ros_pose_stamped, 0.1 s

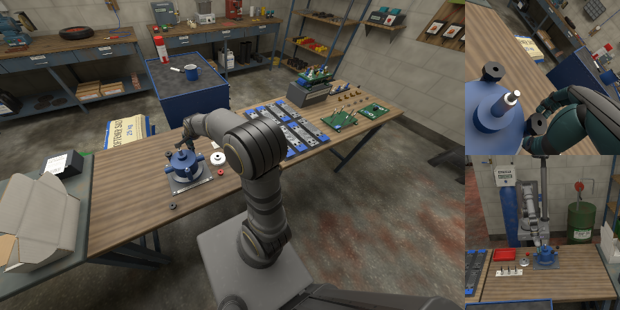R 524 83 131, -2 0 -100, 99 13 -2, 38, tips 13 14 104, 20 64 105, 5 65 105. Base. Camera 7 125 659, 56 -28 -78, -45 -89 0
pose: {position: {x: 0.5243, y: 0.0827, z: 0.1315}, orientation: {x: -0.659, y: -0.752, z: 0.006, w: 0.008}}
gripper: {position: 0.0383}
thumb: {thumb_x: 0.0131, thumb_y: 0.0138, thumb_z: 0.1041}
index: {index_x: 0.0199, index_y: 0.0644, index_z: 0.1052}
middle: {middle_x: 0.0054, middle_y: 0.0650, middle_z: 0.1051}
base: {forward: 0.0000, left: 0.0000, turn_left: 0.000}

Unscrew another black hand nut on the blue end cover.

pose: {position: {x: 0.5260, y: 0.0834, z: 0.1329}, orientation: {x: -0.805, y: -0.594, z: 0.000, w: 0.003}}
gripper: {position: 0.0386}
thumb: {thumb_x: 0.0132, thumb_y: 0.0137, thumb_z: 0.1042}
index: {index_x: 0.0199, index_y: 0.0645, index_z: 0.1052}
middle: {middle_x: 0.0054, middle_y: 0.0651, middle_z: 0.1051}
base: {forward: -0.0001, left: -0.0001, turn_left: 0.000}
